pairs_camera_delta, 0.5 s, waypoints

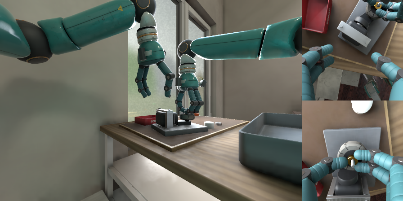R 132 50 426, 0 100 1, 35 1 -94, 9, tips 0 -16 129, 12 10 130, -12 10 130. L 16 -26 371, 16 95 26, 77 5 -64, 66, tips 0 42 146, 12 -41 146, -12 -41 146. Base. Head 8 0. Camera 115, 0 -100 0

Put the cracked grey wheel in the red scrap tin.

R: position x=+0 y=-22 z=+0 rotation rx=-0.2 ry=+0.0 rz=-0.1 grip=-3 thumb thumb_x=+0 thumb_y=+1 thumb_z=+0 index index_x=+0 index_y=-1 index_z=+0 middle middle_x=+0 middle_y=-1 middle_z=+0 | L: position x=+0 y=+0 z=+0 grip=+1 thumb thumb_x=+0 thumb_y=+0 thumb_z=+0 index index_x=+0 index_y=+0 index_z=+0 middle middle_x=+0 middle_y=+0 middle_z=+0 | base forward=+0 left=+0 turn_left=+0.0
